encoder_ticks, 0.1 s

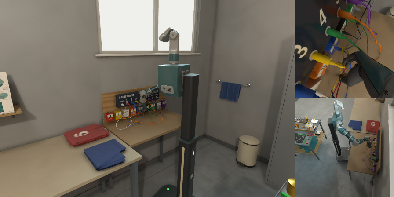R joints 65 44 -99 82 -127 61 -11, 596 -235 914, 46 37 -80, -20 -84 -51, 31, tips 15 25 124, 24 71 125, 7 72 126, -10 40 66, -21 39 60. Torso joints 887. Base. Camera -601 1145 1556, 59 -76 -26, -79 -61 0
2786,2551,925,2977,599,2744,1918,31,15,25,124,24,71,125,7,72,126,-10,40,66,-21,39,60,887,0,0,2048

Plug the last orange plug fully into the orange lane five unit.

2794,2571,926,3015,595,2762,1929,31,15,25,124,24,70,126,7,72,126,-10,40,66,-21,39,59,887,0,0,2048
